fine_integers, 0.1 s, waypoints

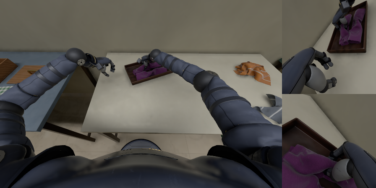R 729 -30 863, 8 3 -100, 92 38 8, 0, tips 15 36 125, 24 50 125, 8 51 126, -10 41 57, -22 41 52. L 566 201 963, 7 -4 -100, -87 49 -9, 29, tips 15 -25 124, 23 -69 125, 6 -69 125, -10 -41 66, -21 -39 60. Base. Head 0 57. Camera 120 0 1401, 54 0 -84, 0 -100 0
72888,-3031,86283,17251,25669,1091,0,1487,3604,12451,2441,5031,12537,849,5117,12572,-979,4077,5715,-2156,4052,5190,56600,20134,96306,-15601,26782,-1168,2925,1496,-2490,12397,2338,-6922,12507,621,-6908,12523,-982,-4071,6559,-2145,-3865,5951,0,0,0,-4,10006

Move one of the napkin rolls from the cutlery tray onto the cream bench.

73277,-2860,87320,17236,25660,1122,0,1676,5728,11625,2104,4027,12100,552,4115,11987,-964,4068,5701,-2156,4152,5090,56573,20152,96293,-15689,26809,-1011,2933,1509,-2515,12403,2336,-6845,12504,625,-6866,12520,-987,-4088,6466,-2098,-3883,5932,-59,0,0,61,9969
